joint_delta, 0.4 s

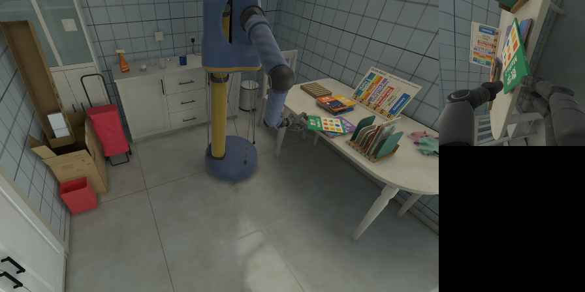R joints 51 78 -132 116 53 3 -136, 492 -401 817, 80 50 -33, -20 -30 -93, 32, tips 0 -29 176, 15 26 177, -15 26 177. Torso joints 817. Base. Camera -89 -1807 1754, -2 77 -64, 100 3 1

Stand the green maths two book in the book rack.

R364379537391755511575504t500499501i500502501m500503501 B500500500
